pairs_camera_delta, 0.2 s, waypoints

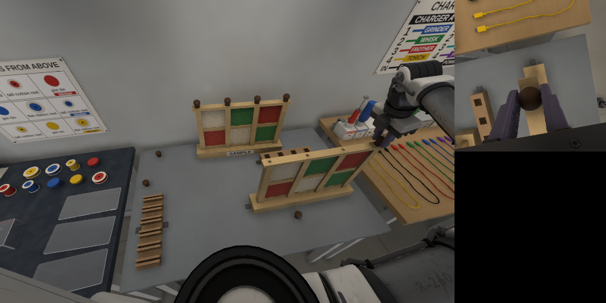R 499 -37 598, 25 61 75, 20 73 -65, 26. Base. Head 14 48. Camera 1452, 0 -67 -74

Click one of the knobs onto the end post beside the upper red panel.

position x=+0 y=-1 z=-1 grip=+24 | base forward=+0 left=+0 turn_left=+0.0
